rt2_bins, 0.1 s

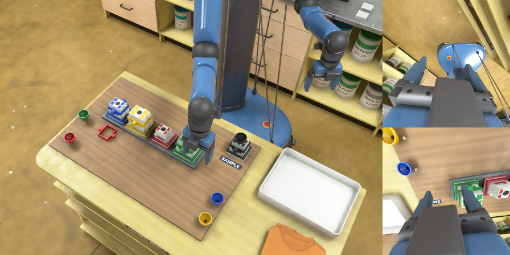R 516 -380 126, 3 -5 -100, -73 -68 1, 73. L 330 172 107, 0 0 -100, -19 -98 0, 94. Base. Camera 1173 -580 1188, -58 16 -80, 27 96 0

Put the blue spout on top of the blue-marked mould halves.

0 146 132 121 126 125 129 63 128 128 128 128 128 128 0 128 128 128
